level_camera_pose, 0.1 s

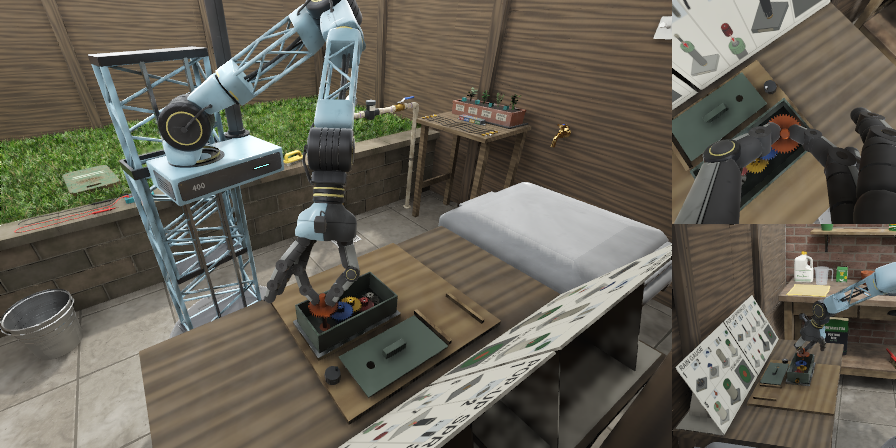R -37 459 490, -8 86 -50, -99 0 17, 8, tips 0 -16 176, 30 96 176, 0 15 178, -30 99 175. Camera 1434, -1 52 85, 100 3 0
R491615372492586450401500517008t500500500i500500500m500500500r500500500

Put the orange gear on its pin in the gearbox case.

R491615372492586450401500517000t500511496m500483492
